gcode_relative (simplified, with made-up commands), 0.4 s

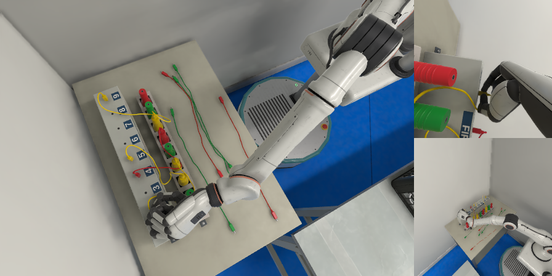R 946 209 158, 65 -61 -45, 73 66 17, 0, tips 21 54 153, 26 80 158, 9 65 89, -14 62 79, -31 59 72. Base. Camera 849 273 891, -20 -25 -95, -89 45 7

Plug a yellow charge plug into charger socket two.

G91 G1 X-1.1 Y7.6 Z15.4 A0.3 B-0.2 C-0.1 S7.1
M100 (thumb) -3.6 -29.6 11.9
M100 (index) -6.6 32.3 13.2
M100 (middle) -1.0 -1.6 13.1
M100 (ring) 0.3 -4.8 13.9
M100 (little) 0.4 -3.2 11.3
M100 (base) 0.1 -0.1 0.0
